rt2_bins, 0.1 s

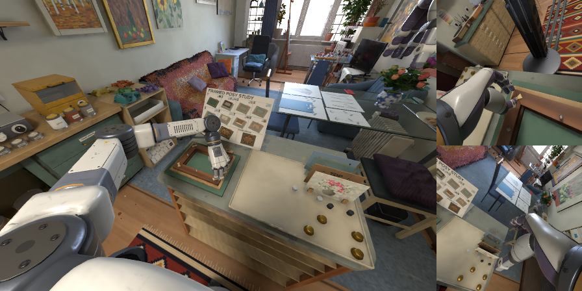R 591 -161 543, 0 0 -100, 100 0 0, 96, tips 15 -12 123, 21 106 124, 4 106 125, -13 107 122, -28 104 102. L 489 215 77, 0 0 -100, 70 71 0, 18, tips 15 -30 124, 23 -63 125, 6 -64 125, -10 -40 65, -22 -39 59. Base. Head 25 41. Camera 126 35 600, 68 32 -66, 42 -91 0

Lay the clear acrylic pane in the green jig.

0 128 128 128 128 128 128 0 128 128 128 128 128 128 128 128 128 128 128 128 128 128 128 128 128 131 128 128 128 204 128 128 128 128 128 128 128 128 128 128 128 128 128 128 128 128 128 128 128 128
